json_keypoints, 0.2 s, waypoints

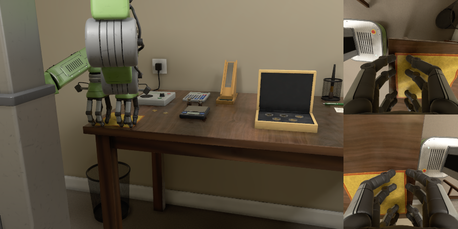R 450 -47 766, -4 0 -100, -100 -5 4, 20, tips 18 -18 147, 18 18 147, -18 18 146, -18 -17 147. L 441 63 766, -3 0 -100, 100 4 -3, 20, tips 18 18 147, 18 -18 147, -18 -18 147, -18 18 147. Camera -571 -522 1113, 92 28 -28, 28 -96 -2
{"right": {"points": [454.7, -47.3, 885.7, 469.8, -46.5, 765.0, 429.7, -48.4, 766.7], "thumb": [18.3, -18.1, 146.8], "index": [18.4, 18.1, 146.6], "middle": [-18.4, 17.7, 146.4], "ring": [-18.4, -17.5, 146.7]}, "left": {"points": [445.6, 63.4, 885.7, 461.5, 64.2, 765.1, 421.5, 62.5, 766.5], "thumb": [18.4, 18.0, 146.7], "index": [18.4, -18.0, 146.7], "middle": [-18.4, -18.0, 146.7], "ring": [-18.4, 18.0, 146.6]}}

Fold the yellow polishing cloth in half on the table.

{"right": {"points": [434.8, -46.8, 884.4, 451.8, -46.9, 763.9, 411.8, -47.8, 764.9], "thumb": [18.3, -18.2, 146.8], "index": [18.4, 17.8, 147.0], "middle": [-18.4, 18.3, 146.8], "ring": [-18.4, -17.9, 146.9]}, "left": {"points": [424.8, 64.3, 885.4, 443.9, 64.8, 765.2, 403.9, 64.1, 765.5], "thumb": [18.4, 17.9, 146.7], "index": [18.4, -17.8, 147.0], "middle": [-18.4, -17.8, 147.0], "ring": [-18.4, 17.9, 147.0]}}
